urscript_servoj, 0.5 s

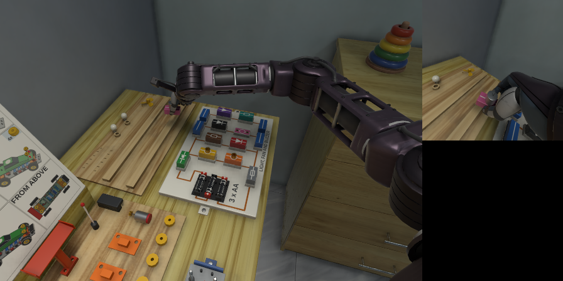R joints 71 75 -74 84 44 -76 112, 513 -544 94, 37 -1 -93, 0 -100 1, 8, tips 13 24 105, 13 54 105, 5 37 55, -8 34 51, -17 33 46. Torso joints 566. Base. Camera 342 63 568, 7 -71 -70, -99 -11 2
servoj([1.2378, 1.3050, -1.2870, 1.4583, 0.7637, -1.3268, 1.9561])
rq_move(228)
set_thumb([0.013, 0.024, 0.105])
set_index([0.013, 0.054, 0.105])
set_middle([0.005, 0.037, 0.055])
set_ring([-0.008, 0.034, 0.051])
set_little([-0.017, 0.033, 0.046])
set_torso([0.566])
set_base([0.000, 0.000, 0.0000])

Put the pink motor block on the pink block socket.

servoj([1.2424, 1.3254, -1.2765, 1.5164, 0.7832, -1.3350, 1.9374])
rq_move(255)
set_thumb([0.014, 0.036, 0.101])
set_index([0.015, 0.043, 0.102])
set_middle([0.006, 0.038, 0.053])
set_ring([-0.008, 0.035, 0.048])
set_little([-0.018, 0.034, 0.043])
set_base([0.000, 0.000, -0.0001])
